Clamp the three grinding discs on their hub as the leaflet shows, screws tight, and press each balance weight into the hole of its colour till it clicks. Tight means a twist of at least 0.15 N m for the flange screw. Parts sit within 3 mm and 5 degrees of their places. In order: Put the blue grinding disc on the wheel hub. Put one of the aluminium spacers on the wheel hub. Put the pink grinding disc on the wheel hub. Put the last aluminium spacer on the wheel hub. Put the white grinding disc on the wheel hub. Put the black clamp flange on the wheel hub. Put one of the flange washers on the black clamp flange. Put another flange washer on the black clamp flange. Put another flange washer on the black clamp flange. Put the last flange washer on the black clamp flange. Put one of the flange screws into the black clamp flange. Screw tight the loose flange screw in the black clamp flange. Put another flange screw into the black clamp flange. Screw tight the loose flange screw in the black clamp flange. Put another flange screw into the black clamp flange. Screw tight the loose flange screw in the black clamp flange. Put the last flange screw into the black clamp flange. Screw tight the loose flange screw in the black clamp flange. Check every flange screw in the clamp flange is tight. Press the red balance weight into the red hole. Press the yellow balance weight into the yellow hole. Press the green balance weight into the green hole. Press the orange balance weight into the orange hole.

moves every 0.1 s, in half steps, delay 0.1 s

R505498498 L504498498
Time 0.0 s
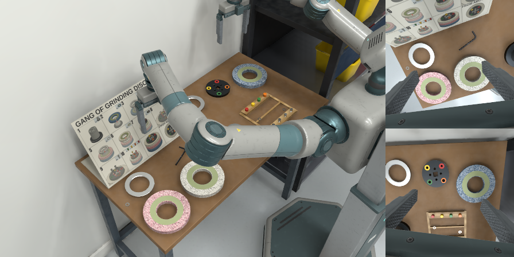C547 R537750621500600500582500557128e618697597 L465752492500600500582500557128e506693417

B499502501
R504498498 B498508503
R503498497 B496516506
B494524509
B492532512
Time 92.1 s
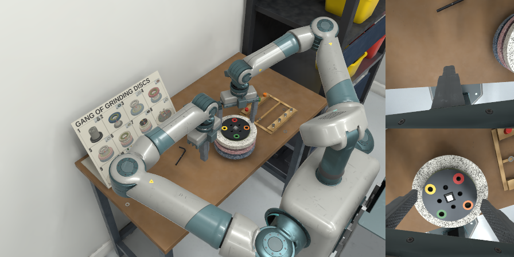C547 R536787522500600500596500528128e613704555 L503785478500600500565500576000e450721412

R537498537500494500460
R563500566500490500460e582522506
R580504585501486498460e603530505
R589518594503484499470e611542502
R589536594503484499500e601552500
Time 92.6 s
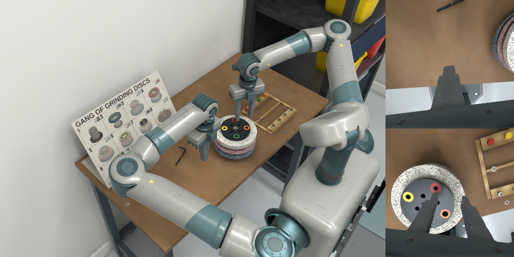C547 R547787534500600499594501535031e626707556 L503785478500600500565500576000e450721412

R584558587501484498500e590558499
R576576581501484498500e578560497
R564590568501484498500e560554497
R554594557503486499500
R540580540503488499500
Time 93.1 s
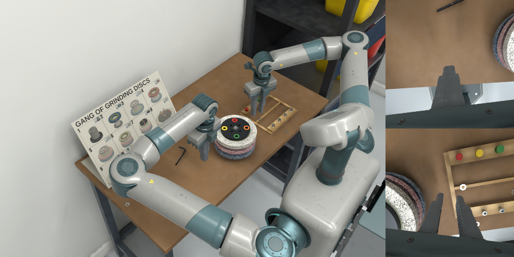C547 R563802553500600499589500546026e646720556 L503785478500600500565500576000e450721412

R528558528502492501500
R515532514
hold
R503502499
hold
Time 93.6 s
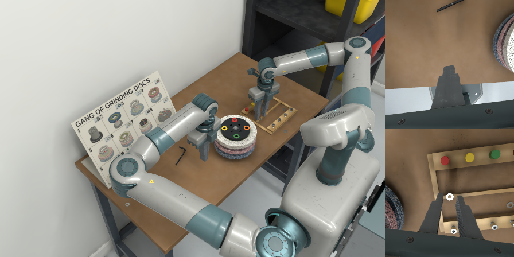C547 R568813558500600500587500550026e651726556 L503785478500600500565500576000e450721412

hold
R501500498
R501504498
R499508497
R499510497
R499510497
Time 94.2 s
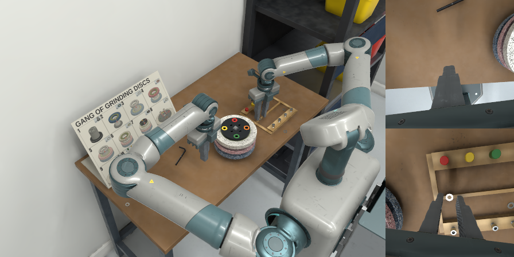C547 R568814558500600500587500550026e651726556 L503785478500600500565500576000e450721412

R501510498
R501508498
R501506498
R499504497
R499502497
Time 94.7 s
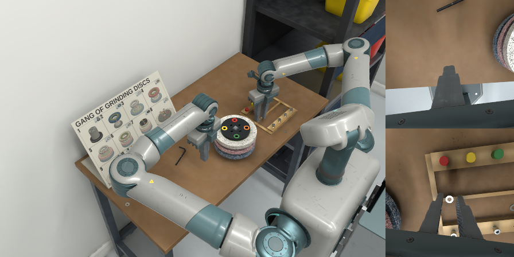C547 R568816558500600500587500550026e650727556 L503785478500600500565500576000e450721412

R499502497
hold
R502502496
R502504496
R501498498500500500474
hold
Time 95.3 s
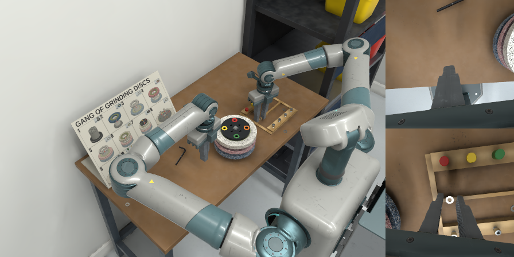C547 R568817558500600500587500550024e650727556 L503785477500600500565500576000e450721412

hold
R499498497
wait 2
R498476495
R492450489500498500500
R478418478500492500500
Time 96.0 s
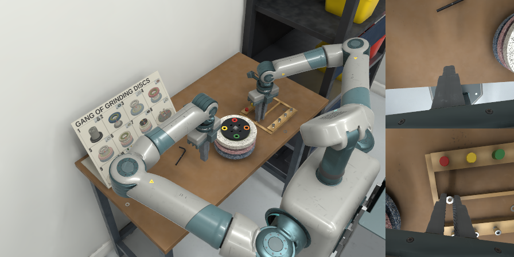C547 R568816558500600500587500550014e650727556 L503785478500600500565500576000e450721412

R463400466500488500500
R451390455500484500500e455448504
R444392447500484500500e442440504
R435404438500484500500
R425420431500484500500
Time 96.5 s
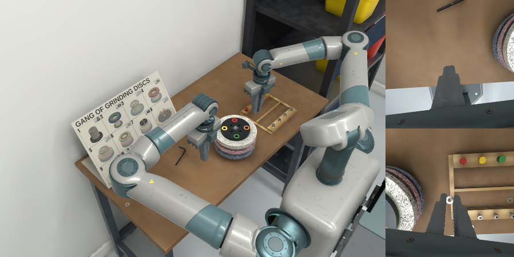C547 R559794550499600500581500558014e642716557 L503785477500600500565500576000e450721412

R416442422498482499500
R410460416498482499500e387454501
R408478415500482500500e386460499
R414488423499486502500e391470494
R433496437499488502500e413484494
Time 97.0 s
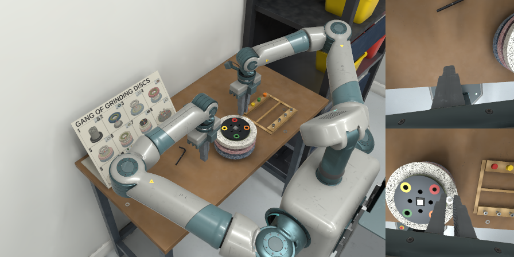C547 R542784535500600500574500567014e624707557 L503785478500600500565500576000e450721412

R455502457e440490494
R475512474499496502500e462504499
R488520485e477510502
R496526491
R497524496
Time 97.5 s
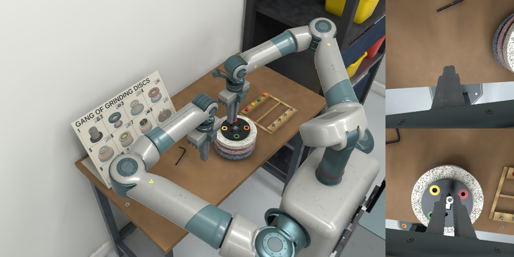C547 R532785526500600500570500571014e611705556 L503785477500600500565500576000e450721412

R499516497
hold
hold
hold
R502500496
R502502496
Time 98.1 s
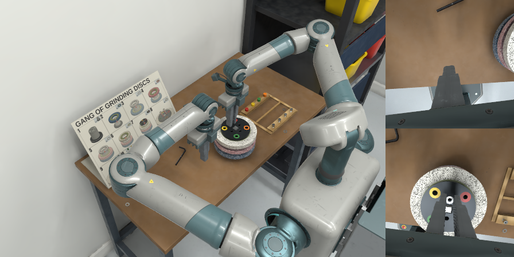C547 R532789526500600500570501571014e610707556 L503785477500600500565500576000e450721412

R502504496
R502504496
R502504496
R502504496
R499504497
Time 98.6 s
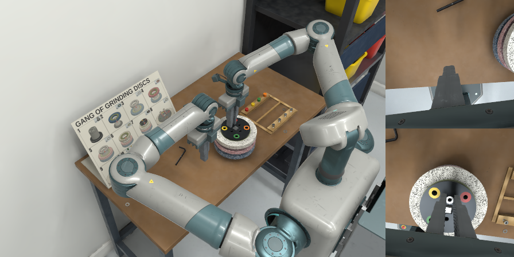C547 R532790526500600500570501571014e611708556 L503785478500600500565500576000e450721412

R499504497
hold
hold
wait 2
R502500496500500500510
R502500496500500500508
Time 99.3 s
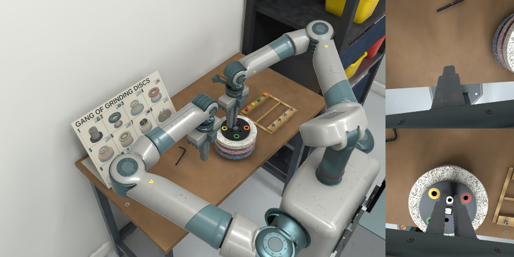C547 R532791526500600500570500571014e610708556 L503785477500600500565500576000e450721412

hold
hold
R499492497
R499482497
R499476497
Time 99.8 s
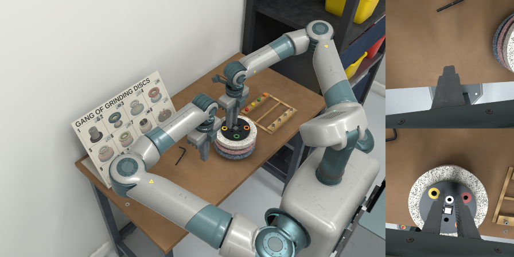C547 R532791526500600500570500571022e610708556 L503785478500600500565500576000e450721412

hold
hold
hold
hold
R520482501500500500504
R542464506
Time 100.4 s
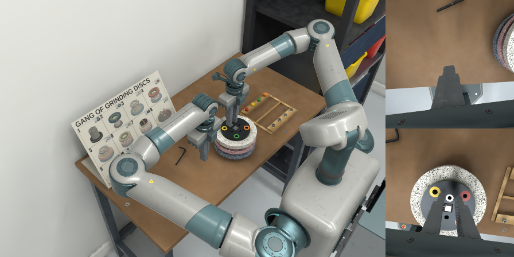C547 R533788526500600500570500571026e612707556 L503785478500600500565500576000e450721412

R570442513e576484496
R592430517
R608428521
R616438523
R622462524501500498500
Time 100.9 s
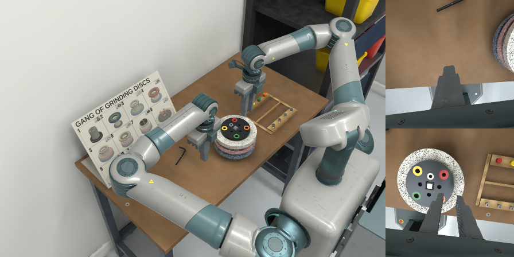C547 R549776530499600500570501571026e629705555 L503785477500600500565500576000e450721412

R626490526e625542483
R620530525e617558481
R608562521
R592592517
R578606515
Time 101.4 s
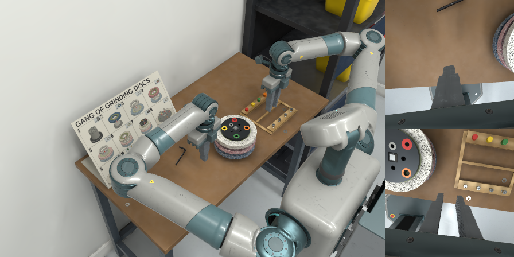C547 R575779536499600500570501571026e656715552 L503785477500600500565500576000e450721412

R568614512
R563616512
R560614510
R555604510
R544584506
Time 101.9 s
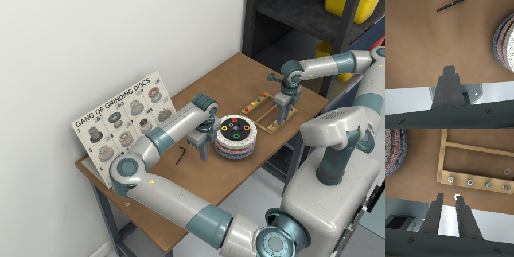C547 R590807540500600500570501571026e675734546 L503785478500600500565500576000e450721412

R531560505
R517532502
R509512500
hold
hold
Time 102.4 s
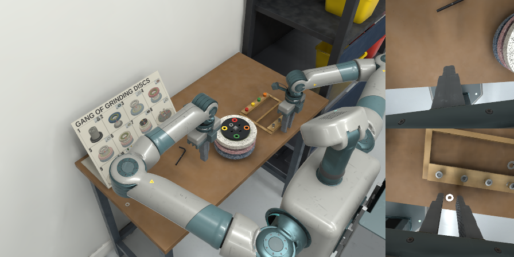C547 R594815541500600500570500571026e679737544 L503785478500600500565500576000e450721412

hold
R499500497
R500504496
R500508496
R500510496
R500512496
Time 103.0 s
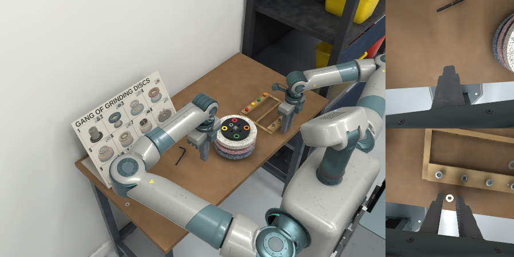C547 R594816541500600500570500571026e679737544 L503785478500600500565500576000e450721412

R502512496
R501510498
R501506498
hold
R499502497
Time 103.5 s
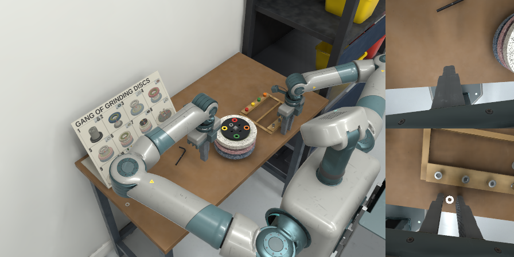C547 R594819541500600500570500571026e678737544 L503785478500600500565500576000e450721412

hold
R499502497
R501498498
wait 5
R499498497500502500474
hold
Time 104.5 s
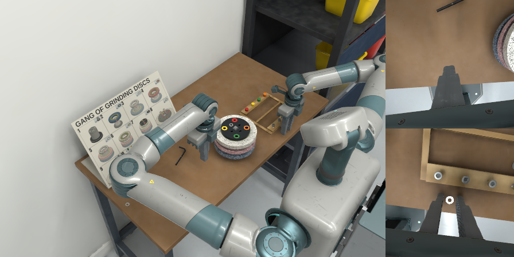C547 R594819541500600500570500571026e678737544 L503785477500600500565500576000e450721412

hold
hold
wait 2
R498476495
R491452491
R471422486
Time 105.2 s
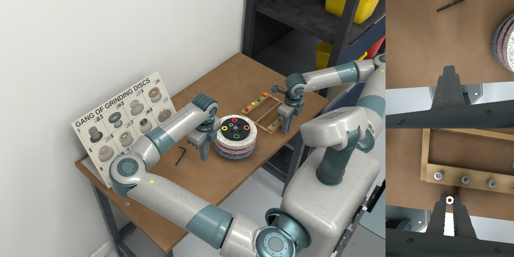C547 R594817541500600500571500571014e678737544 L503785478500600500565500576000e450721412

R451404477501498498500
R438394471
R431394467
R424402464e414432537
R413412458
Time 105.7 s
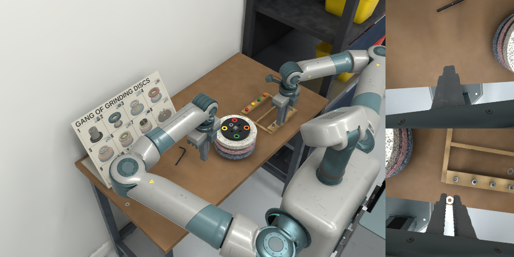C547 R584799537500600501570499571014e668730550 L503785478500600500565500576000e450721412

R404430456500498500500
R393448450
R386466447e364442525
R384480446e361446517
R387490449e365458510
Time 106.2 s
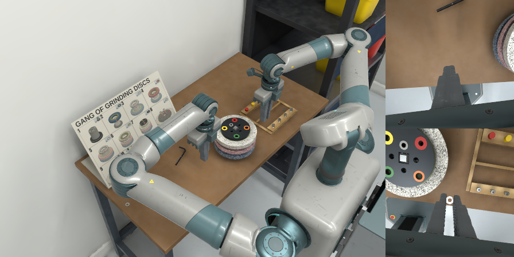C547 R563785527501600501570499572014e642714556 L503785478500600500565500576000e450721412

R396496452e377466503
R419502461
R445504472
R470512485
R484518492
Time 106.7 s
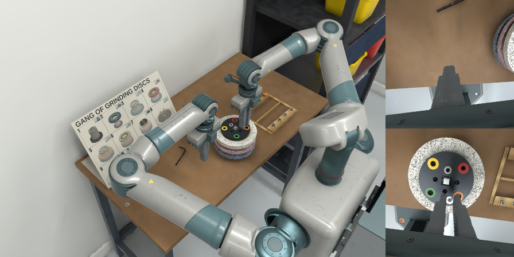C547 R543784518501600501570499572014e617707556 L503785477500600500565500576000e450721412

R494524495
R497524496
R499516497
hold
hold
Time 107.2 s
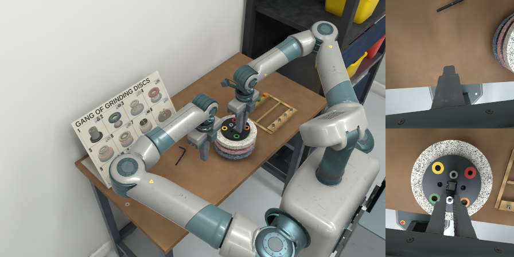C547 R541789517500600500570500572014e614709557 L503785478500600500565500576000e450721412

hold
R501500498
R498502499
R498504499
R498504499
R500504500
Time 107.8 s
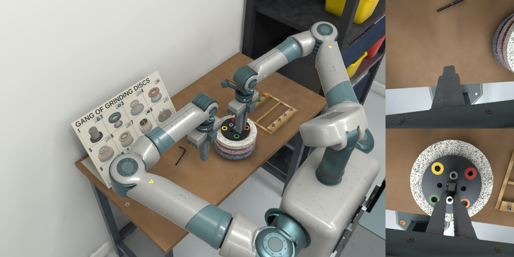C547 R541790517500600500570500572014e614710557 L503785478500600500565500576000e450721412

R501504498
hold
R500502496
hold
R499500497500498500500
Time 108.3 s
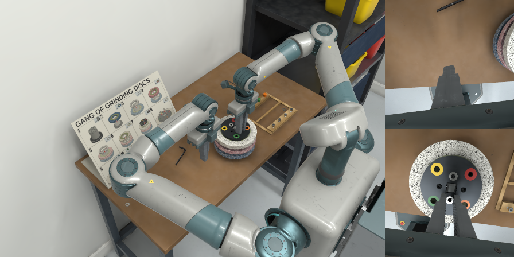C547 R541791517500600500570500572014e614711557 L503785478500600500565500576000e450721412

R501500498
hold
hold
R501500498502500501510
R501500498502500501508
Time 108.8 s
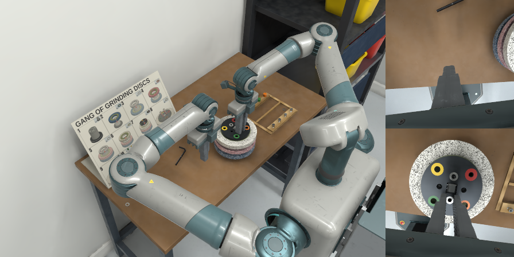C547 R541791517500600500569500572014e614711557 L503785477500600500565500576000e450721412

hold
hold
R500494496
R500482496
R500476496
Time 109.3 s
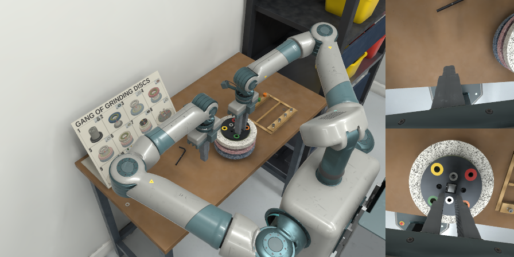C547 R541791518500600501569500572022e615711557 L503785478500600500565500576000e450721412

hold
hold
hold
hold
hold
R518498514500500500504e524500501
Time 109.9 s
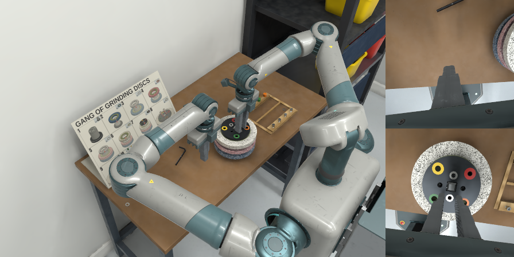C547 R541788517500600501569500572022e615710557 L503785478500600500565500576000e450721412

R537498532
R564498559
R583498576500502500500
R594498588e624536493
R596498589e623534486
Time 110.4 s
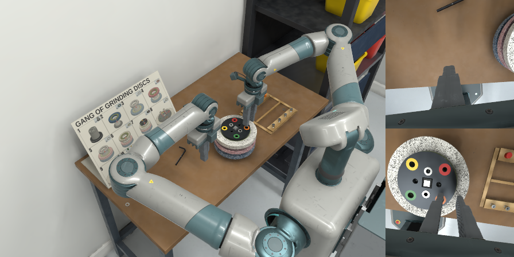C547 R552788528499600500569500572026e628713558 L503785478500600500565500576000e450721412

R596500589
R596504589
R596512589
R594524588
R592540585
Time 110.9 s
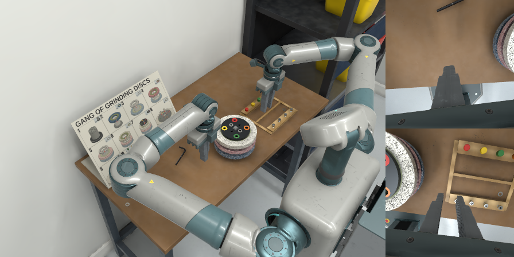C547 R572790549499600500570501572026e655722554 L503785477500600500565500576000e450721412

R589554581
R583568576501502498500
R576576572
R570580565
R564576559
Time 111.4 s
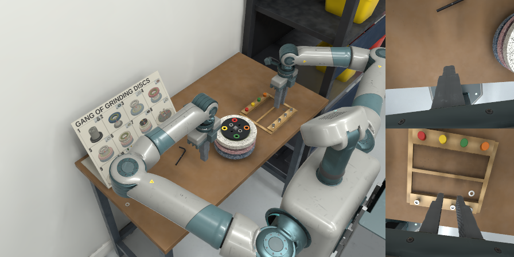C547 R590803567500600499570501571026e672733548 L503785478500600500565500576000e450721412

R551562546
R537544534
R520524517
hold
hold
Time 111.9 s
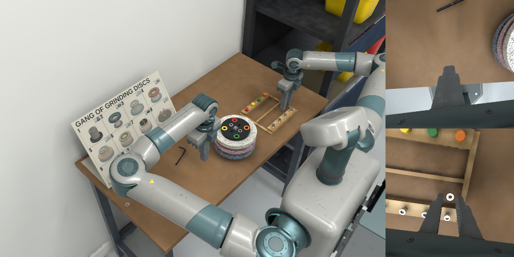C547 R599815576500600500570500571026e677737545 L503785478500600500565500576000e450721412

hold
R493498492
R486500484
R481500479
R481500479
R488498485
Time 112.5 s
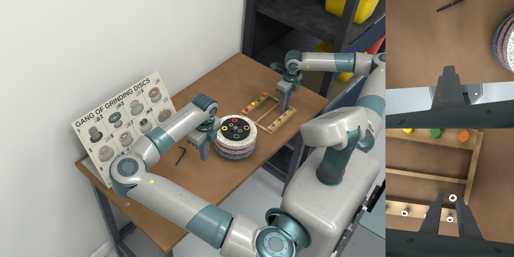C547 R597815574500600500570500571026e677737545 L503785478500600500565500576000e450721412

hold
hold
hold
hold
R499502497
R499504497
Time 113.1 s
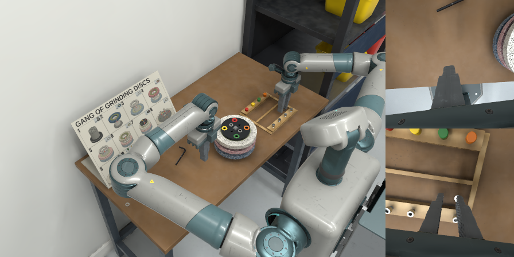C547 R595816572500600500570500571026e676736546 L503785478500600500565500576000e450721412

R501506498
R501506498e492494503
R501508498
R499506497
R500506496
